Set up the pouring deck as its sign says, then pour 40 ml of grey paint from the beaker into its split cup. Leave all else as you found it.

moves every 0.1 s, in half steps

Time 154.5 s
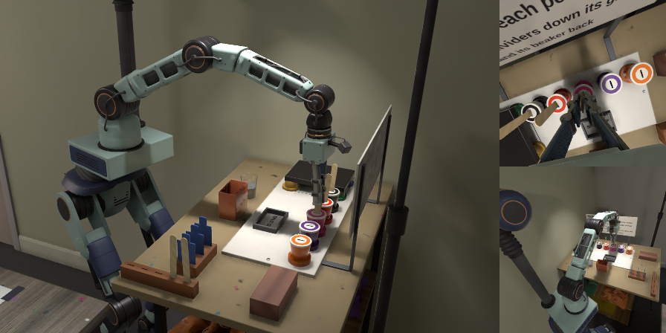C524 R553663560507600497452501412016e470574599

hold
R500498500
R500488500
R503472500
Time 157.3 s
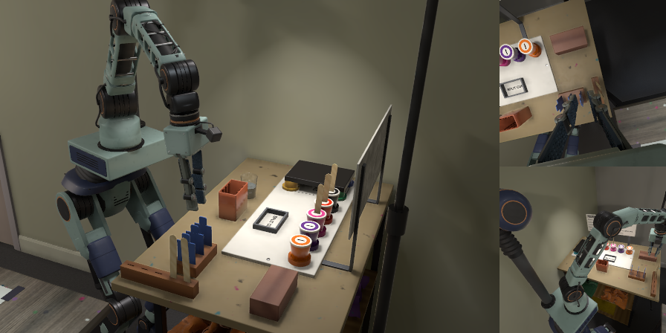C524 R473636505511599496460501408026e425548583

R434554456
R456562469
R477574485498500501500
R493580495
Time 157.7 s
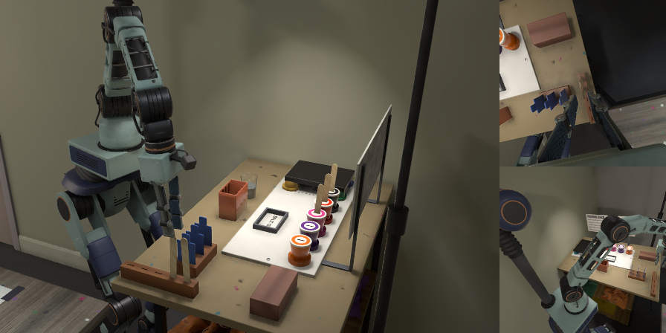C524 R460651496511599496460501408026e423553576

R500574500
R500558500
R500540500
R500528500
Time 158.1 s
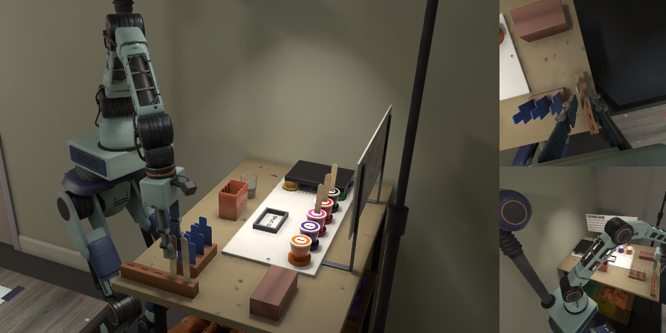C524 R460664496510599496460500408026e424556573

R501514502
hold
hold
hold
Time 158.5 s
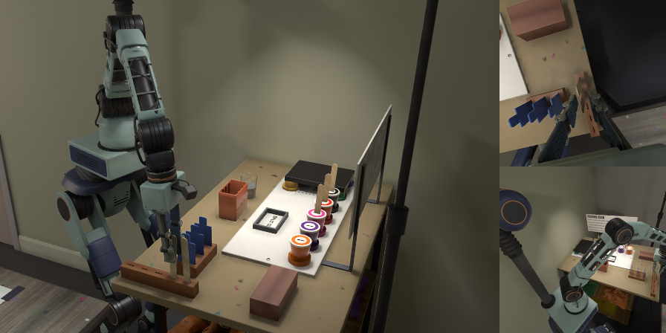C524 R460666496510599496460500408026e424557572

hold
R499500498500500500474
hold
hold
hold
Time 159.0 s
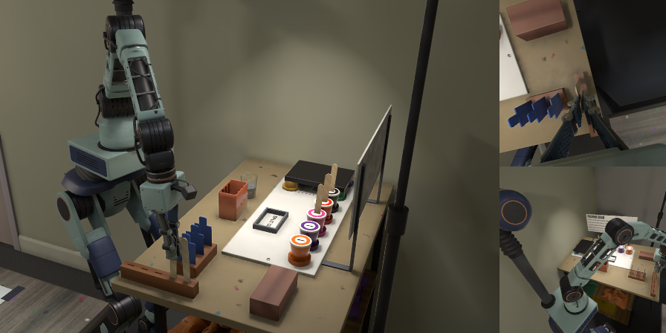C524 R460666496510599496460500408001e424557572

hold
hold
R500494500
R500482500
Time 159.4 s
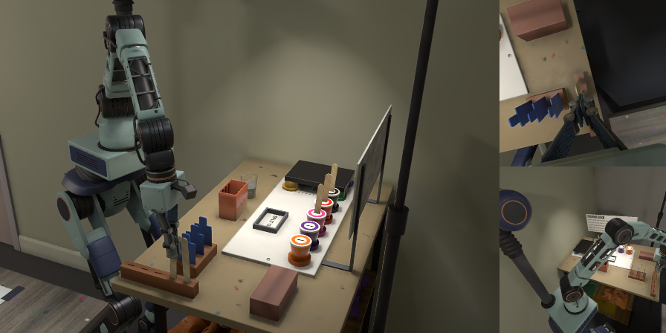C524 R460665496510599496460500408001e424557572

R500464500
R500450500
R501434502
R505420503
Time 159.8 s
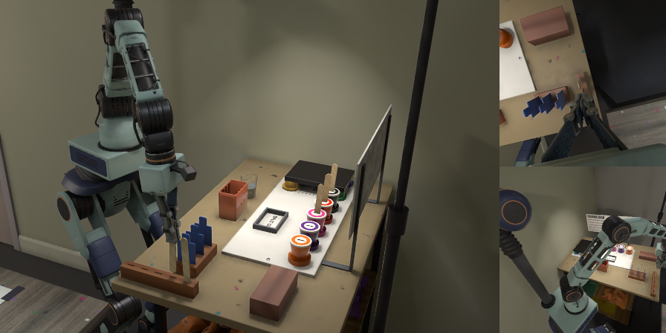C524 R460653497510599495460500408001e423553576

R519416510
R540420519
R561438532501498502500
R579458541
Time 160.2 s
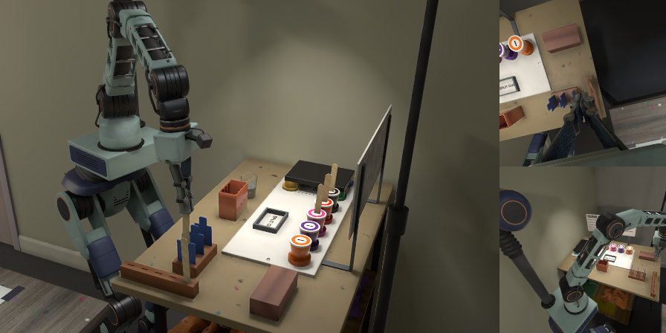C524 R470637502510599496461500408001e425549581

R591474546500498500500
R594484549
R594490549502498499500
R594496549502498499500
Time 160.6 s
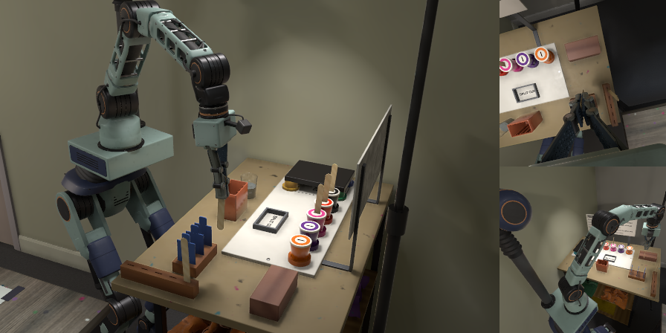C524 R490634512510599496462501408001e432550585

R595500548500498500500
R596502552499498498500
R594502549499496498500
R594502549
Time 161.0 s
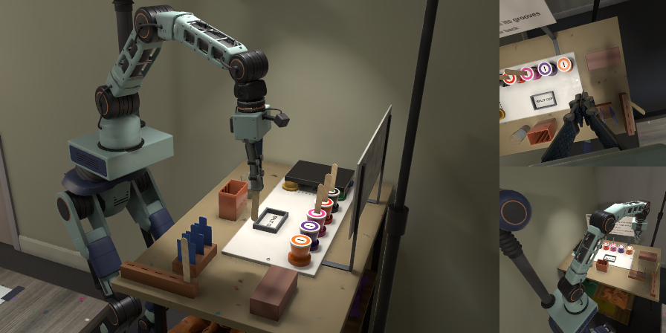C524 R508634522510599496464500407001e441553588

R594506549502496499500
R594508549
R594508549
R594510549
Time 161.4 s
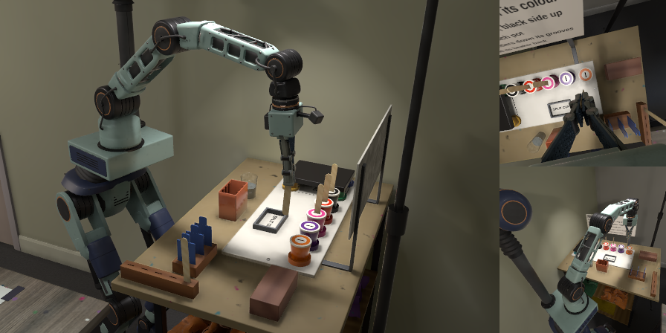C524 R531635534510599497465501406001e453560589

R587514544
R575520539
R556528529
R533536517
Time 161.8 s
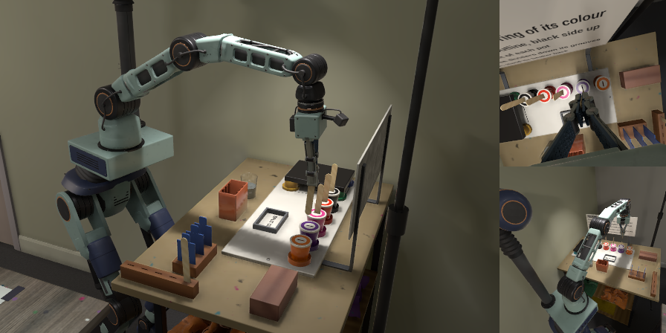C524 R545640542510599497465501406001e463571591

R514536507
R503528500
R500516500
hold
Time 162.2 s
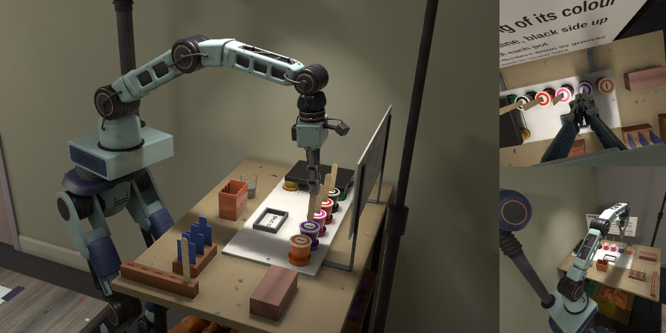C524 R546646542511599497465501406001e464572591

hold
R500500500
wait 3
R499502498
R500508497
R500510497
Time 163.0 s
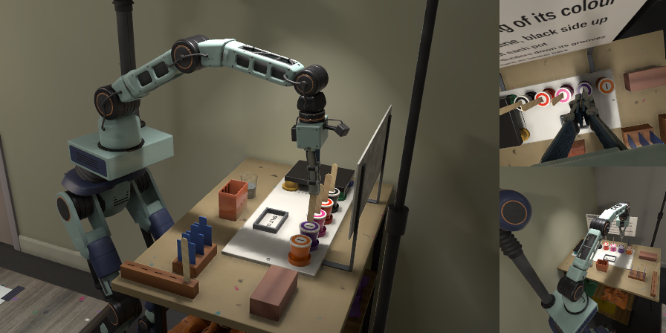C524 R546646542511599497465501406001e465573591

R500512500
R498512501
R500512500
R500510500
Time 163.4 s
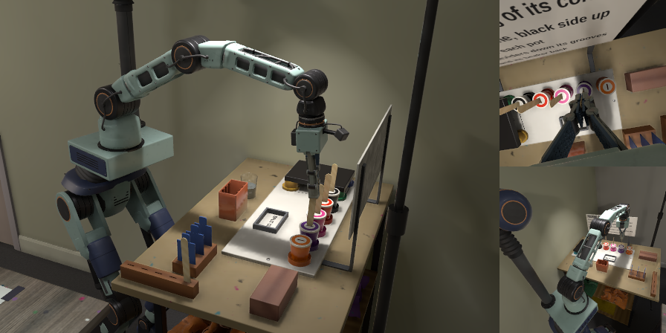C524 R546649542511599497465501406001e465573590

R500510500
R500510500
R500512500
R500512500
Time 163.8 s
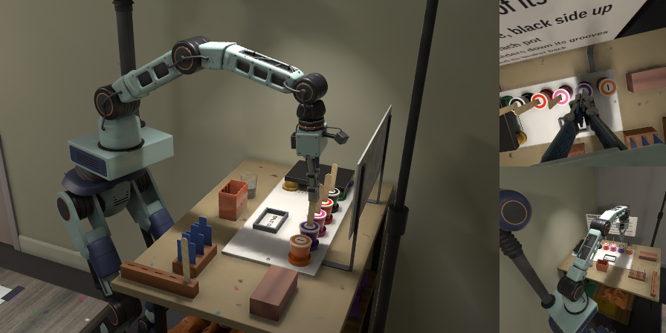C524 R546651542511599497465501406001e465573590

R500510500
R498510501
R498512501
R500510500
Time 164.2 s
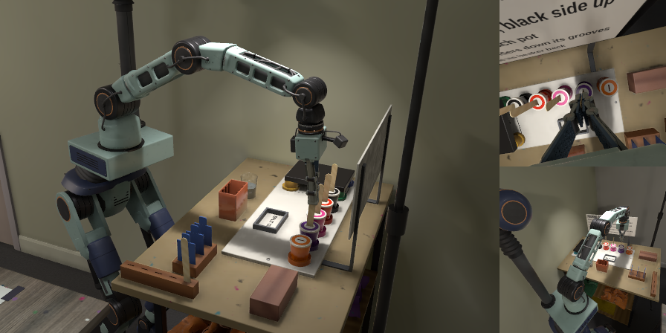C524 R546654542511599497465501406001e465573590

R500512500
R500512500
R500512500
R500510500
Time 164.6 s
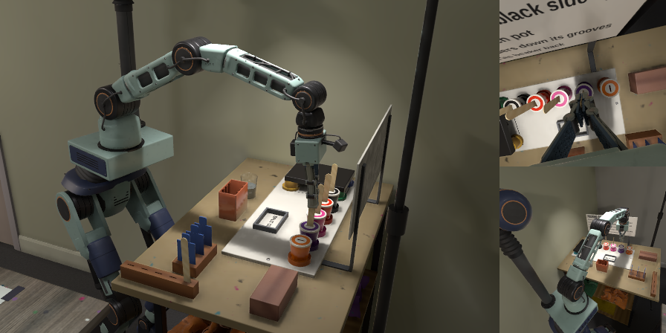C524 R546656542511599497465501406001e465574590

R500510500
R498512501
R498512501
R500510500
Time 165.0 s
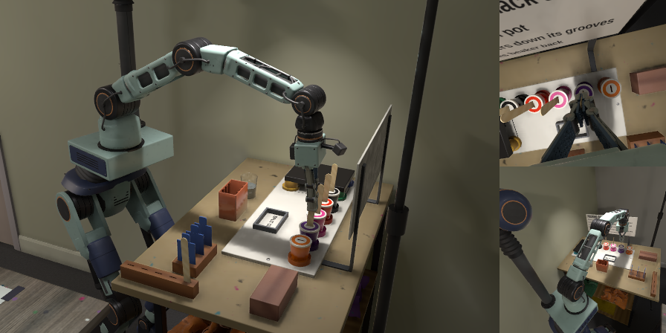C524 R546659542511599497465501406001e465574590

R500510500
R500512500
R500512500
R500512500
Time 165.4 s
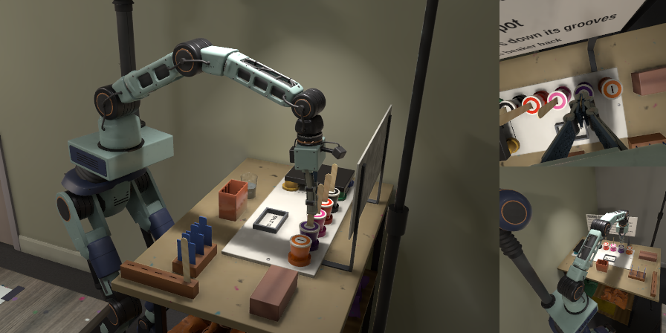C524 R546661542511599497465501406001e465575590

R500512500
R500508500
hold
hold
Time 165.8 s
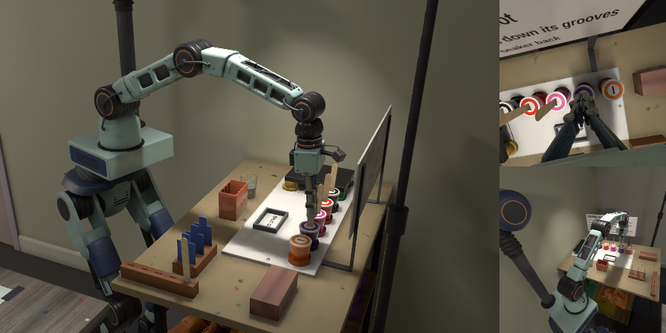C524 R546663542511599497465501406001e466575590

R498500501500500500520
hold
hold
hold
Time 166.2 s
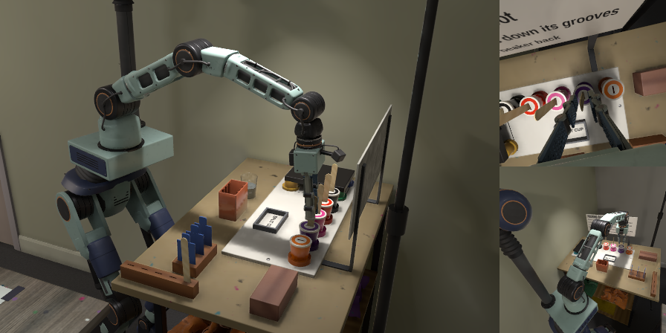C524 R546663542511599497465501406026e465575590

R502498499
R500486500
R500472500
R500452500
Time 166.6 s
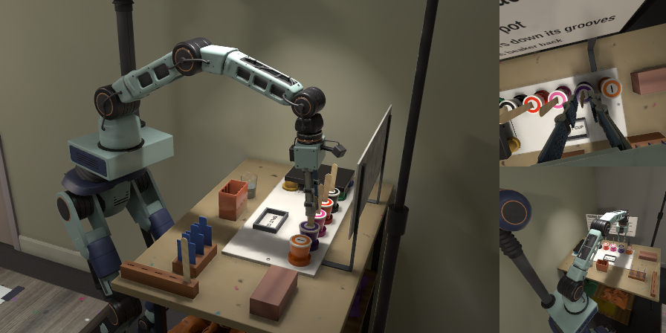C524 R546659542511599497465501406026e465574590

R500442500
R500436500
R497434497
R482430489
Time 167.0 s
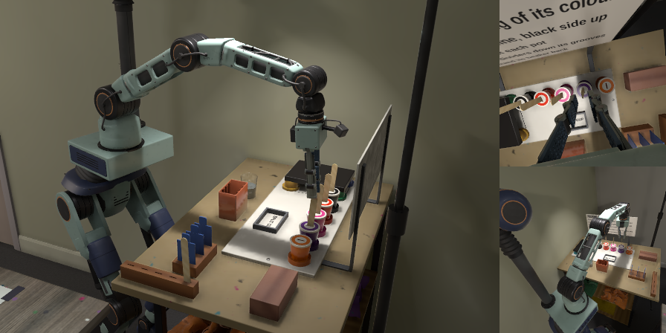C524 R545645542511599497465501406026e464571591

R461430475
R435442461
R416462451500502500500
R406480441
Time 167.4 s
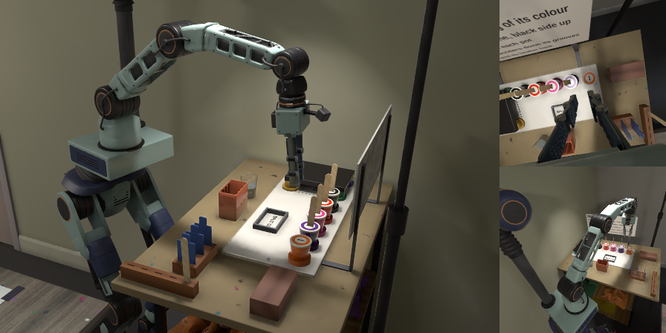C524 R530634533511599497465501406026e455563589

R403490441500502500500
R403500441500502500500
R401504439499502498500
R403510441499502498500
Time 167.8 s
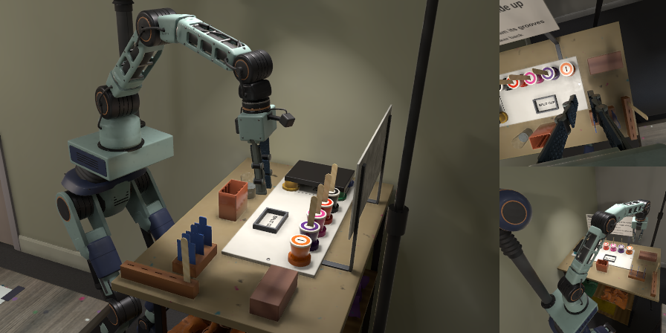C524 R509634520513599496463501407026e443555586

R403514441500504500500
R404518440500504500500
R404520440499504498500
R404524442
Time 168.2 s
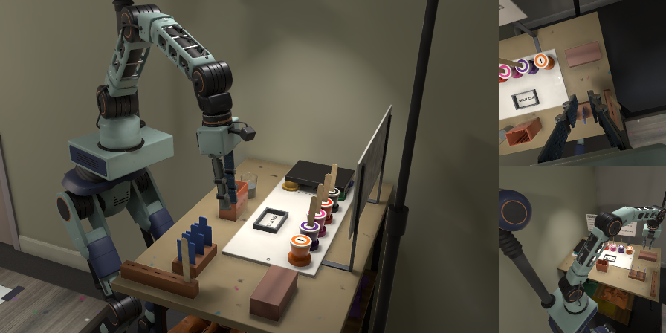C524 R489638507514599495461501408026e433552583

R408526444
R415530446
R422534451
R441534464
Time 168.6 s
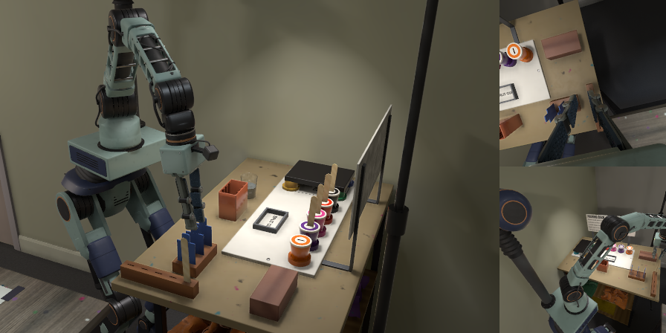C524 R471645496514599495461501408026e426554577

R458538475
R478554487
R495566497
R501568502
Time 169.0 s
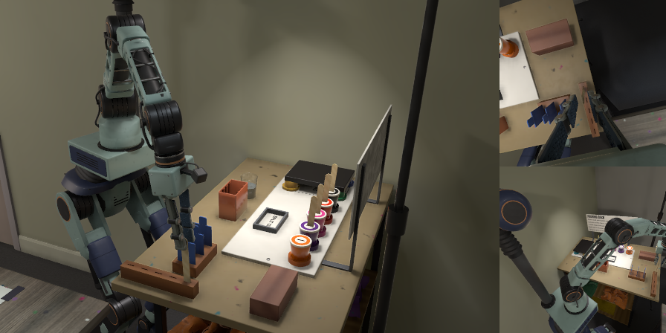C524 R467657493513599495461501408026e424557573

R501560502e513516491
R500544500
R500530500
R500516500
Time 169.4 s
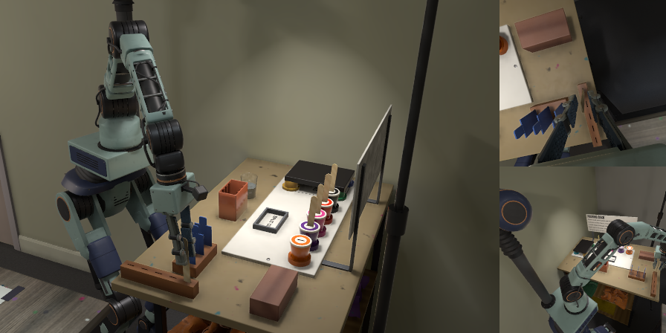C524 R467666493513599495461501408026e426560570

hold
hold
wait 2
R500500500500502500474
hold
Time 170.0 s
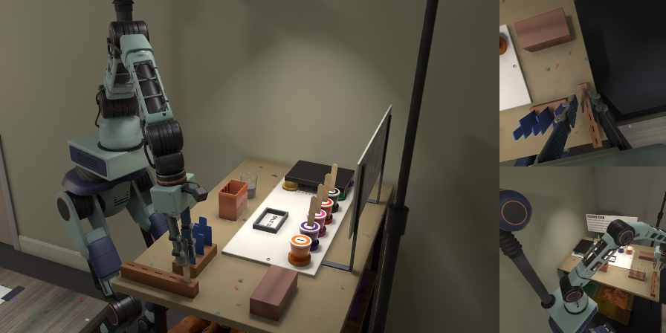C524 R467666493513599495460500408026e427560570

hold
hold
hold
hold
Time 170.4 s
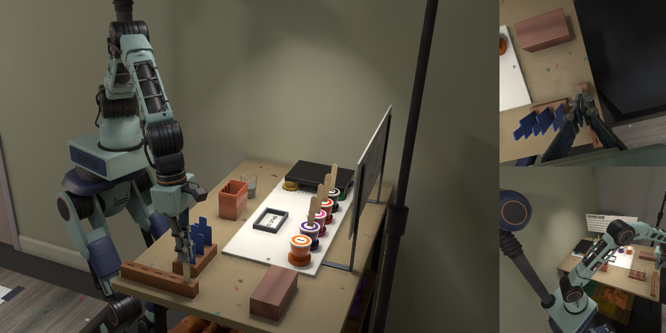C524 R467666493513599495460500408001e427560570

R500492500
R500480500
R500464500
R500454500
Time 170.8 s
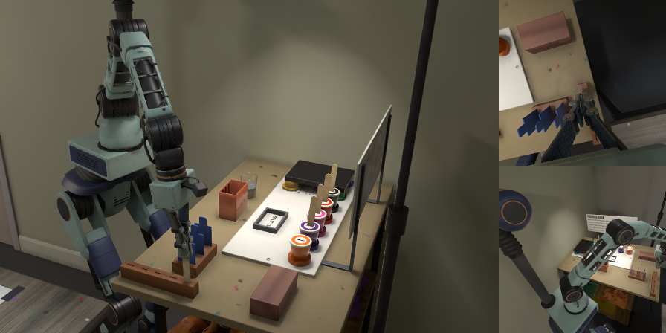C524 R467663493513599495460500408001e426559572

R512450505
R533456514500498500500
R559462526
R578466536
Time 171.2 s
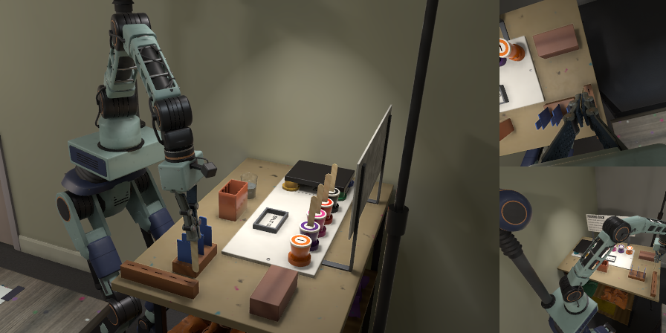C524 R474652496514599495461500408001e428556575

R592468540500498500500
R597472543
R598476545500496500500
R597478543500494500500
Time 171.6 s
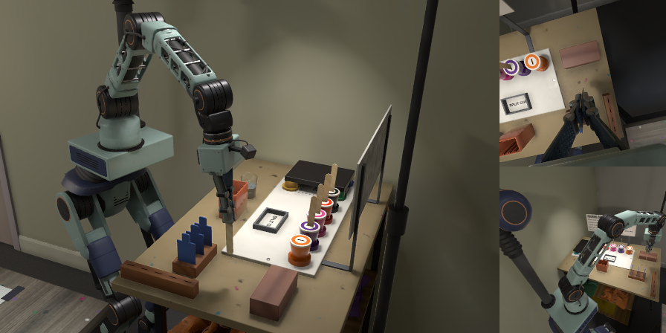C524 R494646506513599495462500407001e437556580

R597480543502494499500
R598482545
R601486545
R600488544
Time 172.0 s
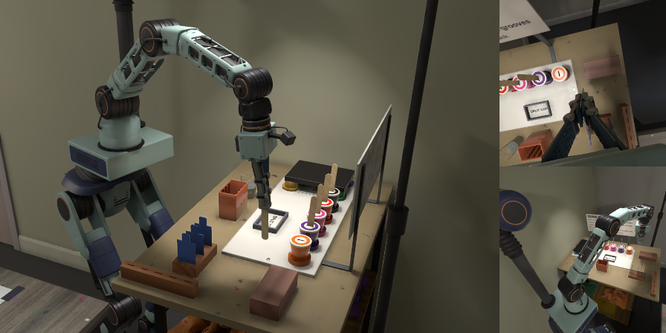C524 R516641516514599496465501406001e447561582

R592492540
R582496538
R566506531
R545518519
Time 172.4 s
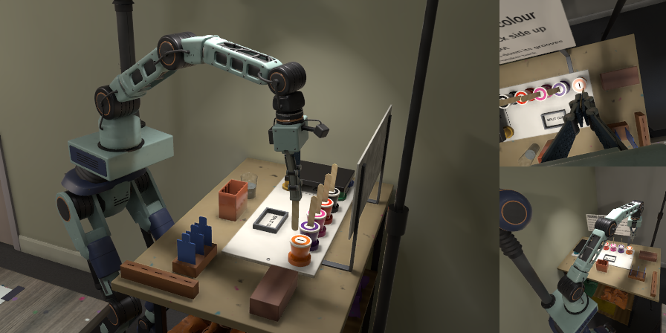C524 R533641524513599496465501406001e457570584

R525524508
R510522502
R501516502
R498508501
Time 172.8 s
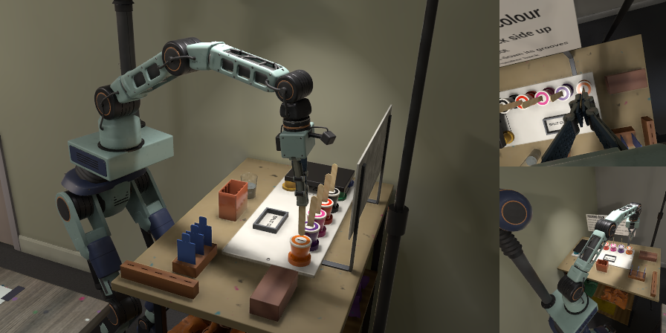C524 R537645525514599496465501406001e459573584

hold
R500500500
hold
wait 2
R499504498
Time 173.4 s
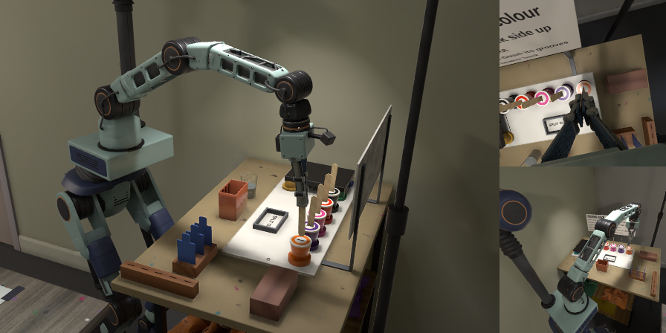C524 R537646525514599496465501406001e459572584

R499510498
R497512500
R498512501
R500510500
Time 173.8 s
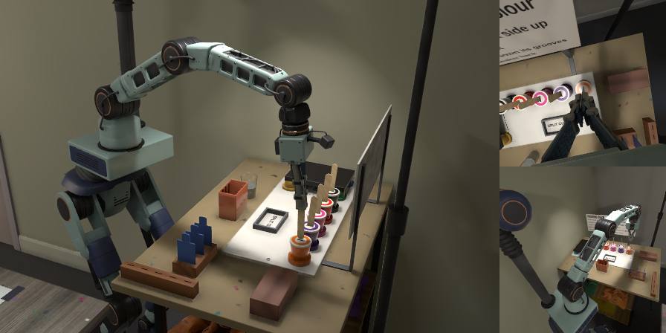C524 R536648525514599496465501406001e459572584

R502510499
R502512499
R500512500
R500512500
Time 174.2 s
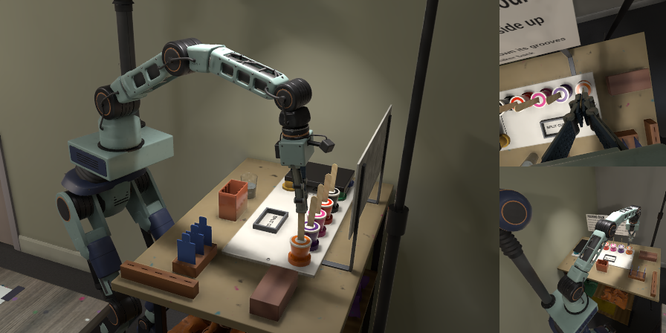C524 R536650525514599496465501406001e459573583

R500510500
R500510500
R500510500
R502510499
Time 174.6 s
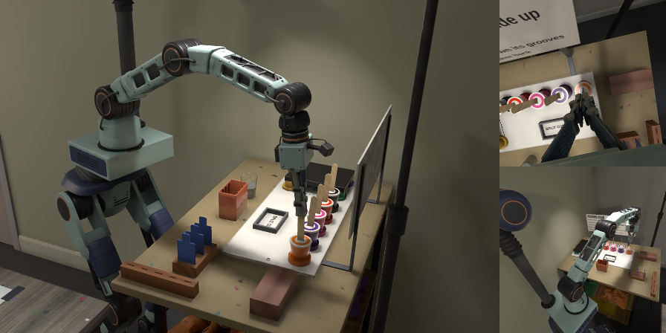C524 R536653525514599496465501406001e459573583

R500512500
R501512502
R501512502
R500512500
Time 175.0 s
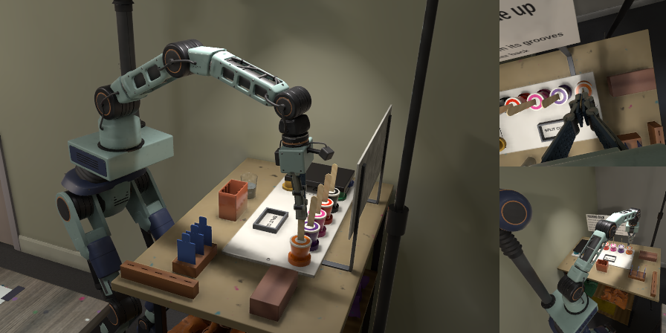C524 R537655525514599496465501406001e460574583

R500512500
R500512500
R502512499
R502512499
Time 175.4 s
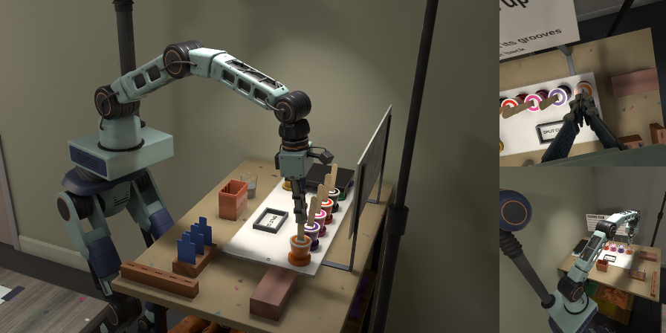C524 R537658525514599496465501406001e460575583

R500510500
R500510500
R500510500
R500512500
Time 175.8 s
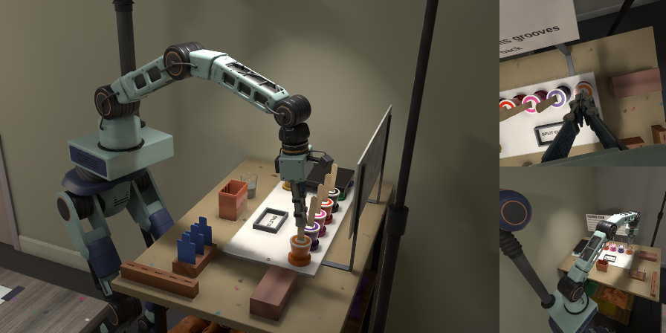C524 R537660525514599496465501406001e460575582

R500510500
R500510500
R500510500
R500508500
